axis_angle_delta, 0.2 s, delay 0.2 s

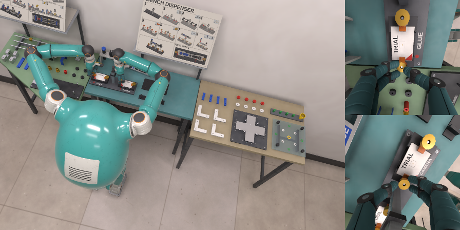R 470 5 862, -5 -3 -100, -86 -51 6, 22, tips 0 -18 145, 12 20 146, -12 21 147. L 463 190 865, 7 1 -100, -100 3 -7, 6, tips 0 10 141, 12 -14 146, -12 -12 145. Base. Camera -600 -367 2462, 49 -1 -87, 21 -97 13

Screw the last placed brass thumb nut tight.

right position: 0.0 0.0 0.0; rotation: -0.01 -0.01 1.00 5.6; gripper: 0.0; thumb: 0.0 2.0 -0.9; index: 0.0 -1.5 -0.5; middle: 0.0 -1.7 -0.6
left position: 0.0 -0.4 -0.4; rotation: -0.38 0.00 -0.93 0.9; gripper: 0.0; thumb: 0.0 -1.8 -1.0; index: 0.0 2.0 -0.9; middle: 0.0 1.8 -0.9
base: 0.0 0.0 0.0
